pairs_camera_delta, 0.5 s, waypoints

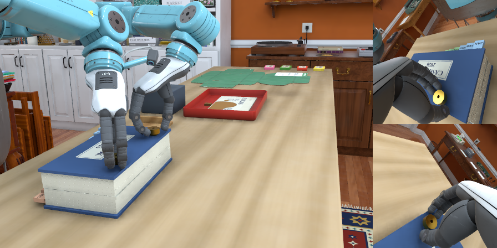R -113 50 647, 2 96 27, 12 27 -96, 33, tips 16 23 124, 24 71 125, 6 71 126. L -64 5 794, 3 96 27, 80 -18 58, 31, tips 15 -24 124, 24 -70 125, 7 -70 125. Base. Camera 309, -2 -96 -27

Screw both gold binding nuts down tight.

R: position x=+0 y=+0 z=-1 rotation rx=-0.8 ry=-30.6 rz=-8.6 grip=+1 thumb thumb_x=-1 thumb_y=+0 thumb_z=+0 index index_x=+0 index_y=+0 index_z=+0 middle middle_x=+0 middle_y=+0 middle_z=+0 | L: rotation rx=-0.9 ry=-30.2 rz=-8.6 grip=+2 thumb thumb_x=+1 thumb_y=+1 thumb_z=+1 index index_x=+0 index_y=-1 index_z=+1 middle middle_x=+0 middle_y=+0 middle_z=+0 | base forward=+0 left=+0 turn_left=+0.0
